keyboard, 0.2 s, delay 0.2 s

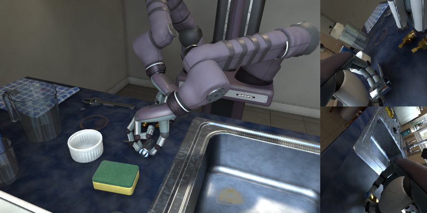R 17 416 627, -19 94 -29, 84 0 -55, 2, tips 15 28 139, 14 54 140, 7 36 67, -9 34 60, -23 35 53. L -33 411 480, -22 96 -19, 92 15 -35, 25, tips 15 -21 139, 24 -61 141, 7 -61 140, -9 -34 61, -22 -34 55. Camera 433, 1 50 86, 100 -1 0

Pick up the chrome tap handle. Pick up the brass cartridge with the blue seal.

R> r9 s1 k2 j1 x2 ring -1 2 -1 L> r12 w1 i2 q1 x15 little -1 -1 -1
